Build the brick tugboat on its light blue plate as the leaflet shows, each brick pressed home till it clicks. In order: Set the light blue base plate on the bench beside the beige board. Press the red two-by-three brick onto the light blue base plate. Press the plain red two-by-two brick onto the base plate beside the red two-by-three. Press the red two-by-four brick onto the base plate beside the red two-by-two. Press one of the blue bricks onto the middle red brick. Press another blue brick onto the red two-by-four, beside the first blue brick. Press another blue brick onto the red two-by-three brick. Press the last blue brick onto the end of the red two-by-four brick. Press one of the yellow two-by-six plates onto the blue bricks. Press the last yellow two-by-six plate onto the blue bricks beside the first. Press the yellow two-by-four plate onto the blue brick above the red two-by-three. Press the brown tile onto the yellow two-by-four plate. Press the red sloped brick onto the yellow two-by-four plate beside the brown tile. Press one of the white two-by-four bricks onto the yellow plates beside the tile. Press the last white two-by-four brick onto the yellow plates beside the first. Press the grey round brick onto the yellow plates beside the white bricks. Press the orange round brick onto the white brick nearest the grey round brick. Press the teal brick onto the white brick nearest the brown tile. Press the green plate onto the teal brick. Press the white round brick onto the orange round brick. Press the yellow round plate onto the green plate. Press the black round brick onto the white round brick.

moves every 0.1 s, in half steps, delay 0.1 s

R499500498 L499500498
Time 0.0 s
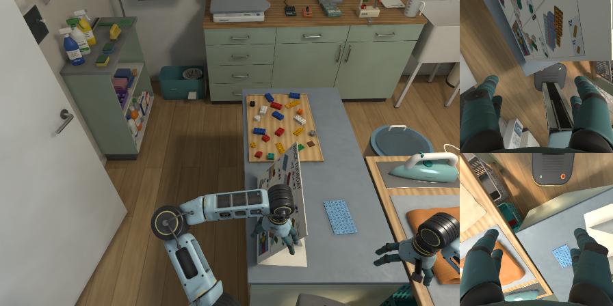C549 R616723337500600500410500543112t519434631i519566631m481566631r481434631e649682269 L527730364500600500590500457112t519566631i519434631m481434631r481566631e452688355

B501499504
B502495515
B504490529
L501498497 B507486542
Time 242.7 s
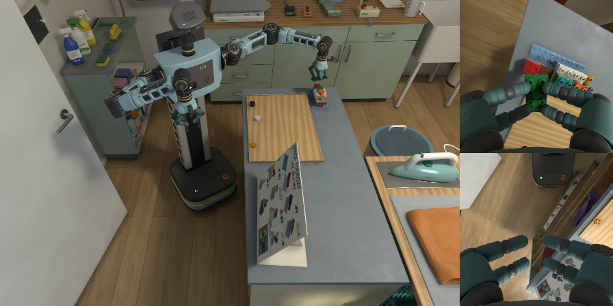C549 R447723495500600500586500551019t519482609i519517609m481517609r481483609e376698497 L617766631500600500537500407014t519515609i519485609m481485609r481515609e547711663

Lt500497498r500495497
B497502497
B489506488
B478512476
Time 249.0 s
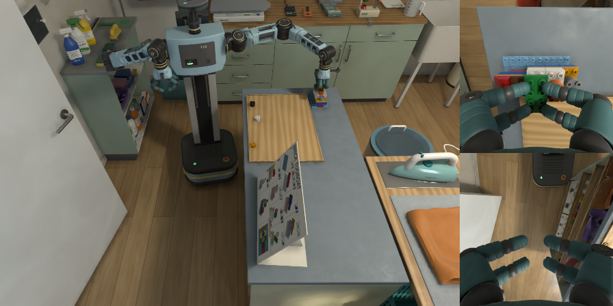C549 R414723553500600500599500517019t519482609i519517609m481517609r481483609e349698580 L621773619504600500500500400014t519515608i519484608m481485608r481515608e568710675

Li500507497m500506497r500494497
L498516501
L498510501
L498504501
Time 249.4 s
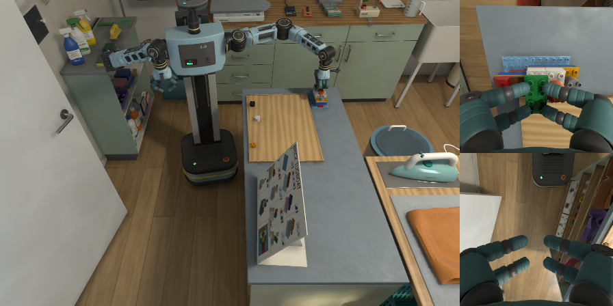C549 R413724553500600500599500517019t519482609i519517609m481517609r481483609e349698580 L621773619504600500500500400015t519515608i519484608m481485607r481515607e568710674

L498500501
hold
hold
hold
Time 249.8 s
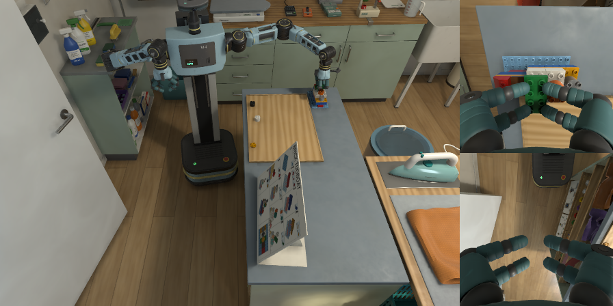C549 R414723553500600500599500517019t519482609i519517609m481517609r481483609e349698580 L621773619503600501500501400014t519515608i519484608m481485608r481515608e568710675

L498498501
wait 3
Li500506497r500495497
Lt500498499i500503499m500502499r500498499
Lt500501500i500499500m500499500r500501500
Lt500503500i500497500m500497500r500503500
Lt500505500i500495500m500495500r500505500
Lt500508500i500491500m500492500r500508500
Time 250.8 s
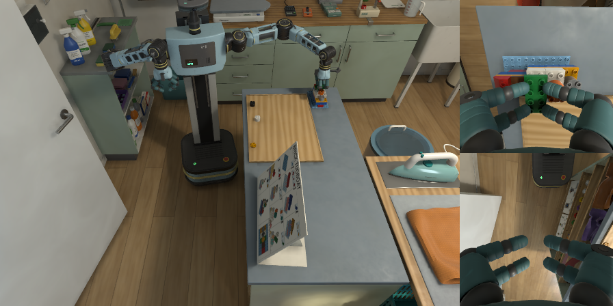C549 R414723553500600500599500517019t519482609i519517609m481517609r481483609e349698581 L621773619503600501500501400017t519516609i519483608m481484608r481516608e568710675

Li500494500
Li500497500
hold
L494484502500502500500t500501501r500501501
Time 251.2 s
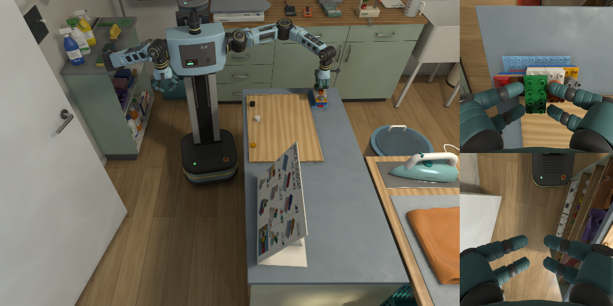C549 R414723553500600500599500517019t519482609i519517609m481517609r481483609e349698581 L621773619503600501500501400031t519523609i519476609m481477609r481523608e568710675

L489466498498506501500
L458460486498520501500
L423468474498538501500
L390486459500556500500
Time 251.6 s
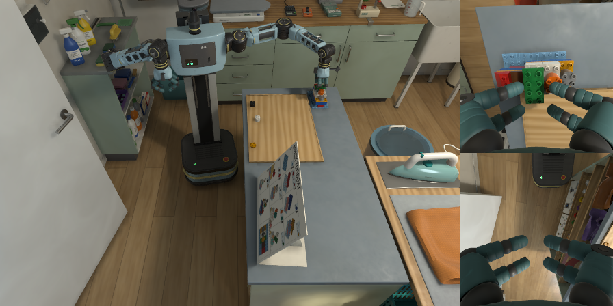C549 R414723553500600500599500517019t519482609i519517609m481517609r481483609e349698581 L618768617503600500493500400031t519524609i519476609m481476609r481524609e567709676

L367504451501568502500m500500501
L354518445501576502500e495500510
L347524443501580504500
L346526442500580504500
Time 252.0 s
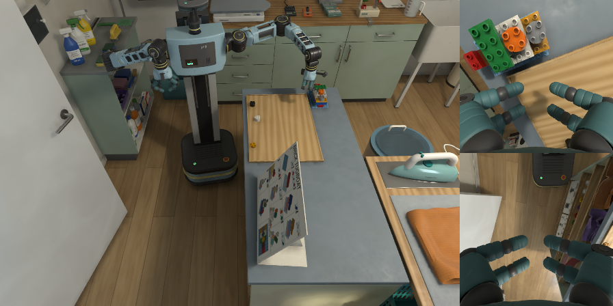C549 R414723553500600500599500517019t519482609i519517609m481517609r481483609e349698581 L594769608503600499453501412031t519524609i519477609m481476609r481524609e565708680

L346528440500580504500
L348528439500582504500
L349528436501582504500
L351526436501582504500
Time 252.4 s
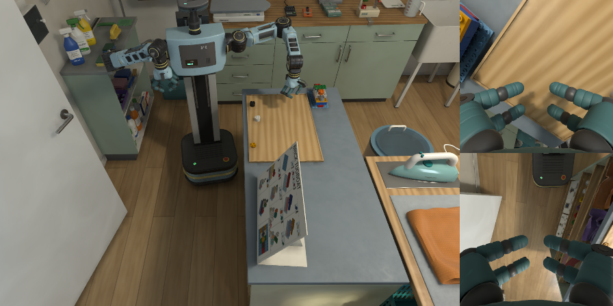C549 R414723553500600500599500517019t519482609i519517609m481517609r481483609e349698580 L573773600502600499422501437031t519524609i519477609m481476609r481524609e567709677

L351526436501582502500
L352526433501580502500
L354526432501580502500
L364528437501574502500e505552386
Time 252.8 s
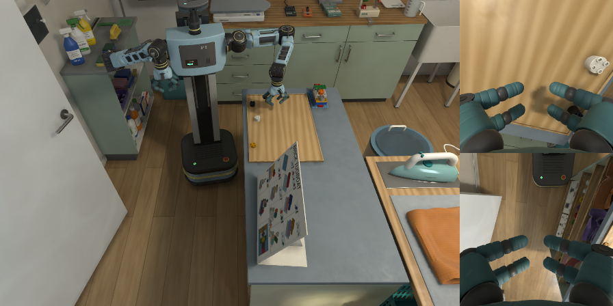C549 R414723553500600500599500517019t519482609i519517609m481517609r481483609e349698581 L547778588501600500401501483031t519524609i519477609m481476609r481524609e570717660

L377528443499568503500
L406530457499552503500
L437532471499534503500
L464526486498518501500
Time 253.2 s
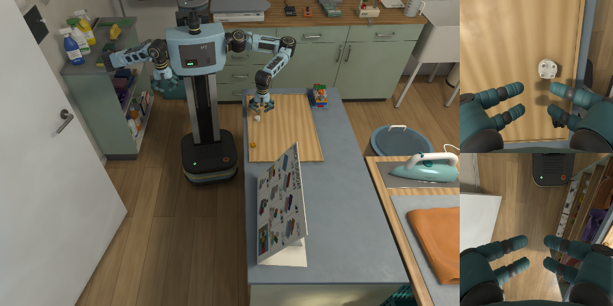C549 R414723553500600500599500517019t519482609i519517609m481517609r481483609e349698581 L530783580500600500401500515031t519524609i519477609m481476609r481524609e570724645

hold
hold
hold
L499500503500500500500
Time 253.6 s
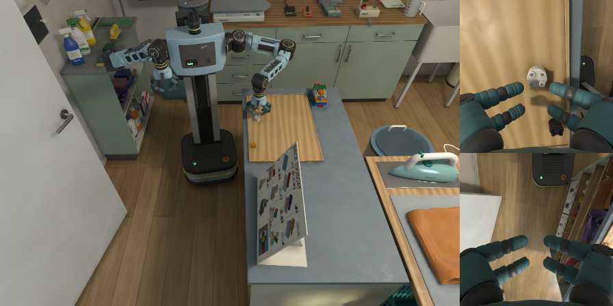C549 R414723553500600500599500517019t519482609i519517609m481517609r481483609e349698581 L528785579500600500402500518031t519524609i519477609m481476609r481524609e569725644

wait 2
L498508501
L496518501
L496524501502500499500
L497526503
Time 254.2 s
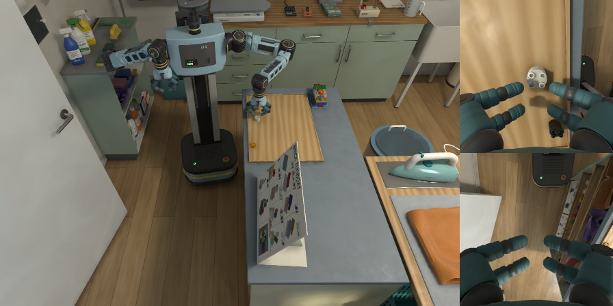C549 R414723553500600500599500517019t519482609i519517609m481517609r481483609e349698581 L528787579500600500402500518031t519524609i519477609m481476609r481524609e569726643

hold
L499510503
hold
hold
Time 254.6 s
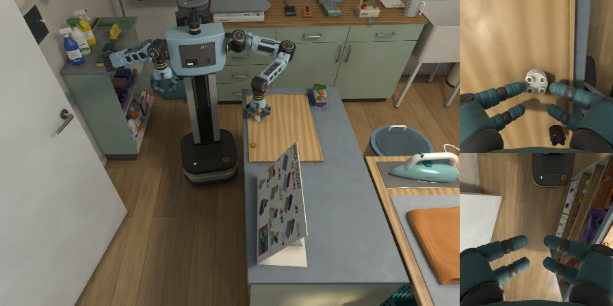C549 R414723553500600500599500517019t519482609i519517609m481517609r481483609e349698581 L528790579500600501402500518031t519524609i519477609m481476609r481524609e569727643

hold
Lt500496500i500503501m500504500r500496500
Lt500495500i500505501m500505500r500495500
Lt500495500m500505500r500495500
Lt500495500i500505500m500505500r500495500
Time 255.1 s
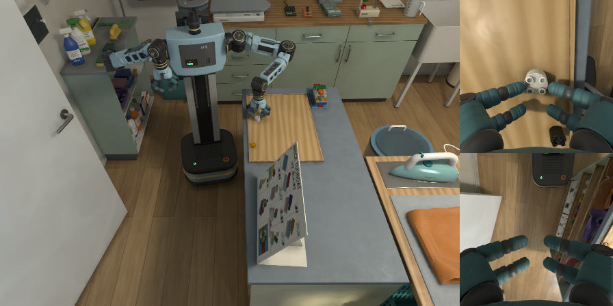C549 R414723553500600500599500517019t519482609i519517609m481517609r481483609e349698581 L528790579500600501402500518025t519520609i519479609m481480609r481520609e569727643

Lt500500499i500500499m500505500r500495500
Lm500505500r500495500
Lt500501500m500505500r500495500
L498500501m500505500r500495500
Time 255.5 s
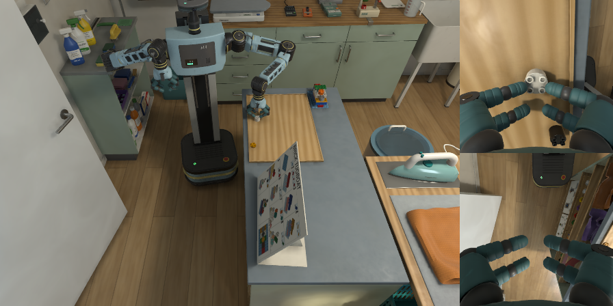C549 R414723553500600500599500517019t519482609i519517609m481517609r481483609e349698581 L528790579500600501402500518023t519519609i519480609m481485609r481515609e569727643

Lm500505500r500495500
Lm500505500r500495500
Lm500505500r500495500
Lm500505500r500495500
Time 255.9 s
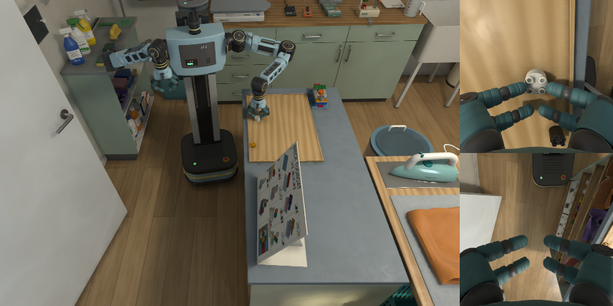C549 R414723553500600500599500517019t519482609i519517609m481517609r481483609e349698581 L528790579500600501402500518023t519519609i519480609m481490609r481509609e569727643

Lt500499499i500501500m500501499r500499499
Lt500497499i500503499m500502498r500498498
Lt500497498i500504498m500502497r500498497
L503484503500498500500t500497499i500505498m500504497r500497497
L509464507500494500500t500497499i500505498m500504497r500496497
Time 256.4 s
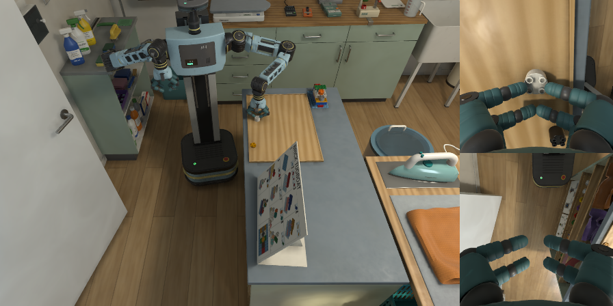C549 R414723553500600500599500517019t519482609i519517609m481517609r481483609e349698581 L528790579500600501402500518020t519517608i519481608m481493608r481507608e569727643

L537446518500478500500t500496498i500506497m500504497
L571438533500458500500m500505497r500495497
L607442549500436500500i500507497
L630450559500422500500
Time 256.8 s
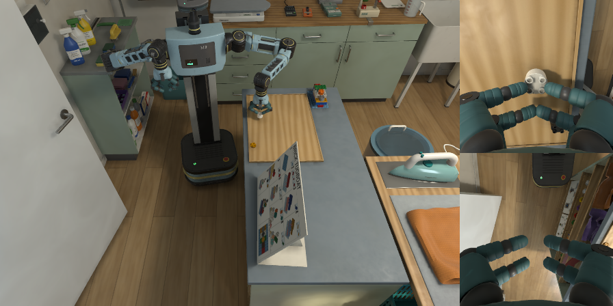C549 R414723553500600500599500517019t519482609i519517609m481517609r481483609e349698581 L535782582500600500400500504020t519517609i519481608m481494608r481506607e570721652

L645456564500414500500
L651458564500410500500
L652458561500410500500
L654458560501408497500e485474566
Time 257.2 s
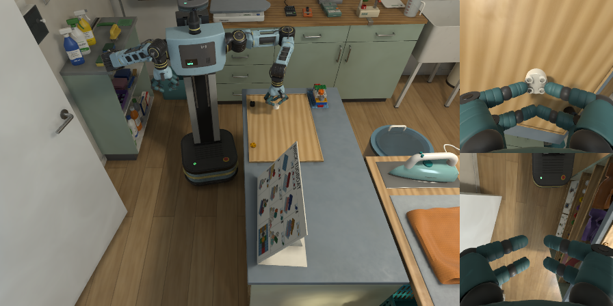C549 R414723553500600500599500517019t519482609i519517609m481517609r481483609e349698581 L558775591499600500410499457020t519517609i519481609m481494608r481506608e569712668

L654458560501408497500
L656458560501408497500
L658458559501410497500
L659458556501410497500
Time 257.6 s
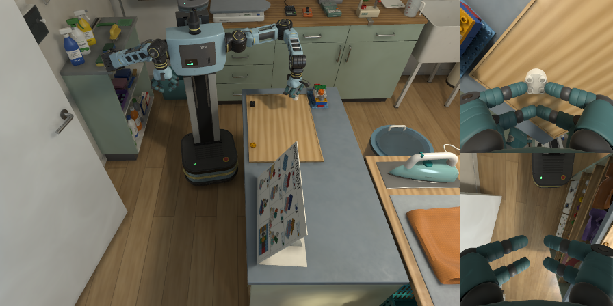C549 R414723553500600500599500517019t519482609i519517609m481517609r481483609e349698581 L584769600499600500442499418020t519517609i519481609m481494608r481506608e567710675

L651464553501414497500
L640470546501420497500
L609488537501438497500
L577504526501456497500
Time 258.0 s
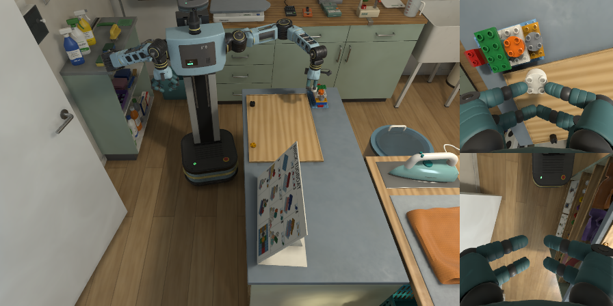C549 R414723553500600500599500517019t519482609i519517609m481517609r481483609e349698581 L608763608499600499486499401020t519517609i519481609m481494608r481506608e568710672

L543512516501476497500
hold
hold
hold
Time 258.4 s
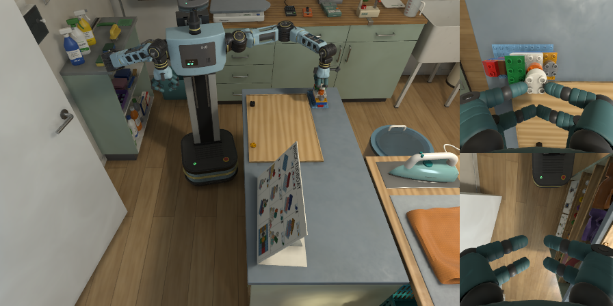C549 R414723553500600500599500517019t519482609i519517609m481517609r481483609e349698581 L616764610499600500500500400020t519517609i519481609m481494608r481506608e569711671

hold
L496506500503500501500
L494514500504498505500
L494518500
